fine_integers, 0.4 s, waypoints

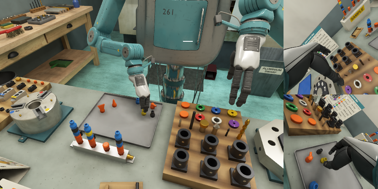R 355 -83 53, 0 0 -100, 87 50 0, 17, tips 15 24 124, 16 70 125, 6 43 74. L 417 193 248, 0 0 -100, -100 0 0, 96, tips 15 12 123, 21 -106 124, 4 -106 125. Base. Camera 844 64 533, -74 -23 -63, -28 96 -2
35489,-8344,5335,15699,27212,16,1713,1515,2428,12436,1559,6960,12537,624,4322,7398,41713,19302,24793,22221,-22208,-9,9600,1521,1198,12310,2118,-10566,12424,410,-10620,12530,0,0,0

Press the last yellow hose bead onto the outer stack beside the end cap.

35476,-8373,4630,15693,27221,-4,1615,1515,2672,12435,1555,6707,12538,620,4333,7421,41724,19288,24802,22221,-22209,-7,9600,1521,1198,12310,2118,-10566,12424,410,-10620,12530,4,-1,0
